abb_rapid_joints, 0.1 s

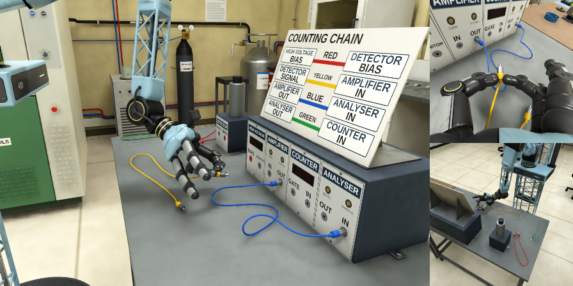R joints -8 59 -13 131 40 -61 98, 635 -215 76, 59 -65 -48, -68 -72 14, 6, tips 0 -17 158, 30 96 176, 0 12 160, -30 95 177. Torso joints 654. Camera 442 -917 418, 24 91 -33, 97 -26 0
MoveAbsJ [-8.1,59.4,-12.8,131.4,40.1,-60.8,97.6], vmax, fine, tool0;
g_MoveTo 5.9;
Set_thumb [0.0,-17.4,158.1];
Set_index [30.3,96.1,176.1];
Set_middle [0.0,11.8,159.8];
Set_ring [-30.3,94.5,176.6];
Set_torso [654.4];

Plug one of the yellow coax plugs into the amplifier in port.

MoveAbsJ [-6.5,62.3,-14.6,132.0,28.1,-69.1,101.2], vmax, fine, tool0;
g_MoveTo 0.0;
Set_thumb [0.0,-9.5,153.2];
Set_index [30.3,95.8,176.2];
Set_middle [0.0,1.3,153.6];
Set_ring [-30.3,95.3,176.0];
